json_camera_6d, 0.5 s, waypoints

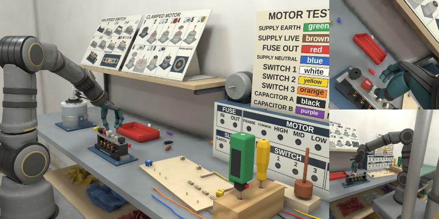R -198 64 1193, 0 97 23, 79 -15 60, 24, tips 12 21 104, 20 58 105, 6 57 105. Base. Camera 442, 0 -97 -23
{"arm": {"position": [-0.198, 0.064, 1.193], "rotation": [-0.619, -0.182, 0.764, 0.786, -0.146, 0.601], "gripper": 0.024, "thumb": [0.012, 0.021, 0.104], "index": [0.020, 0.058, 0.105], "middle": [0.006, 0.057, 0.105]}, "base": [0.000, 0.000, 0.000]}

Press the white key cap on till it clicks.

{"arm": {"position": [-0.195, 0.079, 1.199], "rotation": [-0.619, -0.179, 0.764, 0.785, -0.147, 0.602], "gripper": 0.024, "thumb": [0.013, 0.021, 0.104], "index": [0.020, 0.058, 0.105], "middle": [0.005, 0.058, 0.105]}, "base": [0.000, 0.000, 0.000]}
